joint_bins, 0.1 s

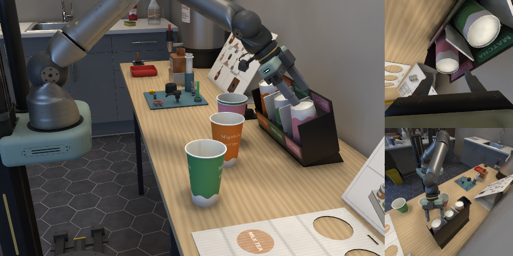R joints -11 46 -57 88 70 33 -24, 686 -305 195, 58 -32 -75, 67 71 22, 74. Torso joints 520. Camera 180 -1163 502, 23 89 -39, 97 -25 0

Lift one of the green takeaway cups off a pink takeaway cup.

126 125 126 130 126 129 129 172 128
